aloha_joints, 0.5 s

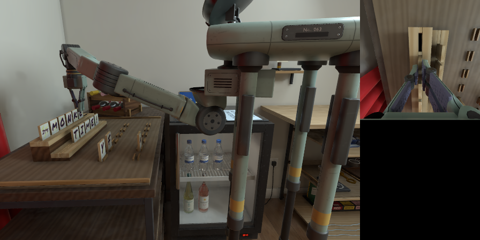R joints -28 114 87 61 70 104 36, 832 -58 1008, 0 0 -100, -96 -29 0, 7. Torso joints 594. Base. Camera 143 730 1200, 24 -94 -26, -97 -25 0
[-0.486, 1.982, 1.516, 1.072, 1.226, 1.808, 0.636, 0.06, 0.594, 0.000, 0.000, 0.000]

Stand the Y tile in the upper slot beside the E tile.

[-0.488, 1.980, 1.516, 1.076, 1.227, 1.805, 0.634, 0.17, 0.594, 0.000, 0.000, 0.000]
